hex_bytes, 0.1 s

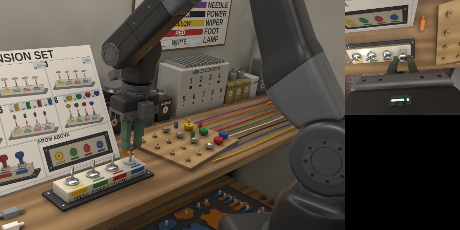R -50 408 890, 0 100 0, 68 0 73, 26. Base. Camera 492, 4 34 94, 99 -11 0

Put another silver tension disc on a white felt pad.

7FD7FE821800800800DF3800800800
